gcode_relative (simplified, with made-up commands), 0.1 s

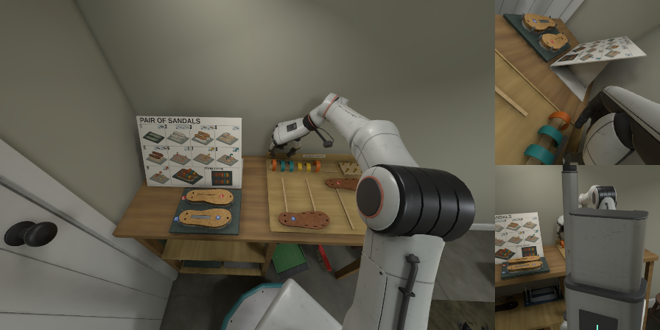R 536 491 874, 19 16 -97, -65 76 0, 31, tips 21 29 176, 21 103 178, 9 62 105, -14 57 94, -31 55 85. Base. Head 43 46. Camera 0 213 1403, 51 47 -72, 68 -73 0

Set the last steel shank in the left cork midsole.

G91 G1 X3.0 Y-0.9 Z-3.8 A-0.4 B0.4 C0.6 S30.6
